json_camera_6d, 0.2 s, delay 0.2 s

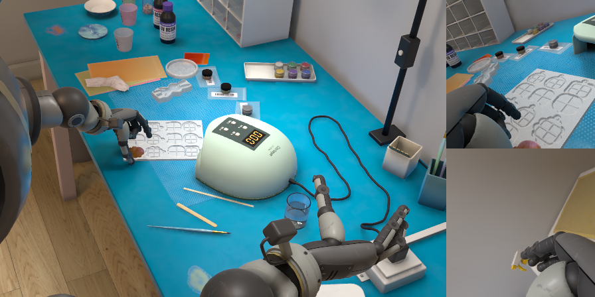R 154 57 701, 27 -70 66, 93 37 1, 81, tips 13 -10 103, 18 89 104, 3 90 105, -11 90 102, -24 88 86. L -167 -5 1252, 33 75 57, -36 66 -66, 46, tips 13 1 104, 13 -79 106, 5 -36 63, -8 -34 55, -18 -33 50. Camera 824, 6 -77 -64
{"right": {"position": [0.154, 0.057, 0.701], "rotation": [0.251, -0.613, -0.749, 0.929, 0.369, 0.009], "gripper": 0.081, "thumb": [0.013, -0.010, 0.103], "index": [0.018, 0.089, 0.104], "middle": [0.003, 0.090, 0.105], "ring": [-0.011, 0.090, 0.102], "little": [-0.024, 0.088, 0.086]}, "left": {"position": [-0.167, -0.005, 1.252], "rotation": [0.872, -0.013, -0.489, -0.359, 0.664, -0.656], "gripper": 0.046, "thumb": [0.013, 0.001, 0.104], "index": [0.013, -0.079, 0.106], "middle": [0.005, -0.036, 0.063], "ring": [-0.008, -0.034, 0.055], "little": [-0.018, -0.033, 0.050]}}

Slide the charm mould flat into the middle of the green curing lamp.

{"right": {"position": [0.154, 0.057, 0.701], "rotation": [0.250, -0.613, -0.749, 0.929, 0.369, 0.008], "gripper": 0.081, "thumb": [0.013, -0.010, 0.103], "index": [0.018, 0.089, 0.104], "middle": [0.003, 0.090, 0.105], "ring": [-0.011, 0.090, 0.102], "little": [-0.024, 0.088, 0.086]}, "left": {"position": [-0.184, -0.025, 1.274], "rotation": [0.872, -0.013, -0.490, -0.359, 0.665, -0.655], "gripper": 0.045, "thumb": [0.013, 0.001, 0.104], "index": [0.013, -0.079, 0.105], "middle": [0.005, -0.036, 0.063], "ring": [-0.008, -0.034, 0.055], "little": [-0.018, -0.033, 0.050]}}
